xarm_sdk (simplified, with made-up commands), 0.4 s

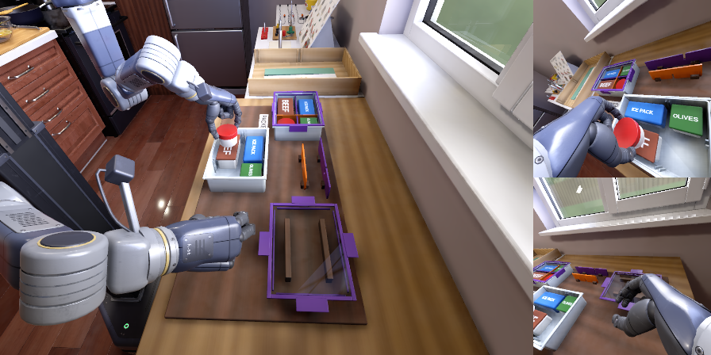R 440 -190 146, 0 71 -71, 100 0 0, 20, tips 15 29 125, 23 64 125, 6 64 125, -10 40 66, -22 39 60. L 391 121 125, 0 1 -100, -71 -70 -1, 34, tips 15 -13 124, 16 -79 126, 6 -45 63, -10 -42 56, -22 -42 51. Base. Camera 528 -445 513, -4 70 -71, 100 3 -3
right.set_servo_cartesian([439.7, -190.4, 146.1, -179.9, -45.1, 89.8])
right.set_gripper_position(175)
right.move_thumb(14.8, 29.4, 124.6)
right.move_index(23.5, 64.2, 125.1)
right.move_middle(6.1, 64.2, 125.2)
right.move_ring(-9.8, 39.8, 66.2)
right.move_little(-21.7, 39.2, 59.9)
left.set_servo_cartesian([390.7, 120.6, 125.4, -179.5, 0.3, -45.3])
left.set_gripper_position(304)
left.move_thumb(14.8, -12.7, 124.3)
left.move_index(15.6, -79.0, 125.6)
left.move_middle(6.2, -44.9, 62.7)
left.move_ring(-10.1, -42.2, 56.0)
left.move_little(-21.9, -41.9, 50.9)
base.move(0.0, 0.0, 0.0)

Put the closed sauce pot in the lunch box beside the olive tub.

right.set_servo_cartesian([439.7, -190.8, 146.0, -179.9, -45.1, 89.8])
right.move_thumb(14.5, 29.5, 124.1)
right.move_index(23.6, 64.6, 125.2)
right.move_middle(6.0, 64.4, 125.3)
right.move_ring(-9.9, 39.8, 66.5)
right.move_little(-21.5, 39.2, 60.0)
left.set_servo_cartesian([388.9, 48.4, 124.0, -179.8, 0.2, -45.4])
left.set_gripper_position(172)
left.move_thumb(15.7, -24.4, 123.3)
left.move_index(16.4, -68.0, 124.5)
left.move_middle(6.2, -44.7, 63.3)
left.move_ring(-10.3, -42.8, 55.3)
left.move_little(-21.5, -41.9, 50.8)
base.move(0.1, 0.0, 0.0)
